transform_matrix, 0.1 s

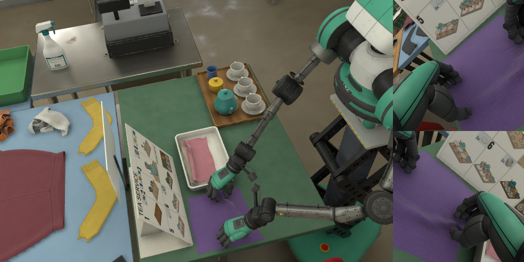R 571 67 14, 1 10 -99, 99 13 2, 23, tips 16 31 122, 21 66 124, 4 71 124, -13 71 122, -28 73 110. L 576 234 15, 1 -4 -100, -99 13 -2, 56, tips 15 -9 124, 21 -78 125, 4 -80 125, -13 -78 122, -28 -80 109. Base. Camera 760 861 1282, -10 -67 -73, -97 22 -7
right matrix: -0.129 0.992 0.011 0.571 0.987 0.128 0.101 0.067 0.099 0.023 -0.995 0.014; gripper: 0.023; thumb: 0.016 0.031 0.122; index: 0.021 0.066 0.124; middle: 0.004 0.071 0.124; ring: -0.013 0.071 0.122; little: -0.028 0.073 0.110
left matrix: -0.127 -0.992 0.010 0.576 -0.991 0.127 -0.044 0.234 0.043 -0.015 -0.999 0.015; gripper: 0.056; thumb: 0.015 -0.009 0.124; index: 0.021 -0.078 0.125; middle: 0.004 -0.080 0.125; ring: -0.013 -0.078 0.122; little: -0.028 -0.080 0.109
base: 0.000 0.000 0.000

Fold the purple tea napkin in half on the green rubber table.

right matrix: -0.131 0.991 0.018 0.575 0.987 0.128 0.101 0.067 0.097 0.031 -0.995 0.011; gripper: 0.008; thumb: 0.017 0.041 0.120; index: 0.021 0.059 0.123; middle: 0.004 0.064 0.124; ring: -0.013 0.065 0.122; little: -0.028 0.066 0.110
left matrix: -0.126 -0.992 0.007 0.580 -0.991 0.126 -0.045 0.234 0.044 -0.013 -0.999 0.010; gripper: 0.041; thumb: 0.015 -0.010 0.124; index: 0.021 -0.073 0.125; middle: 0.004 -0.075 0.125; ring: -0.013 -0.073 0.122; little: -0.028 -0.075 0.109
